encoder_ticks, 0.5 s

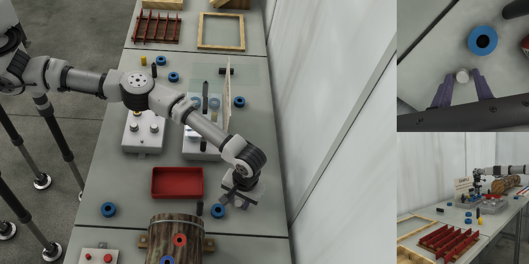R joints -18 87 94 39 89 86 79, 940 -17 19, 0 0 -100, -98 18 0, 36. Torso joints 630. Base. Camera 956 -529 968, -18 60 -78, 94 33 4
1842,3040,3115,2492,3061,3022,2949,36,630,0,0,2048

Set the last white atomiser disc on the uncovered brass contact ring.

1839,3048,3112,2498,3058,3029,2946,19,630,0,0,2048
